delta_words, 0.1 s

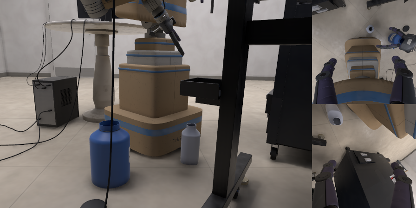R 113 -40 1079, 57 72 39, -3 -45 89, 126, tips 0 -74 146, 0 74 147. L 183 -275 1190, 0 100 0, -69 0 -73, 126, tips 0 75 146, 0 -74 147. Camera 547, 0 22 98, 100 -2 0

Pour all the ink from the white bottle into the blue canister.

R left 5 down 7 near 8 tipnear 1 cw 1 tipright 1i500500500 L right 0 tipaway 0
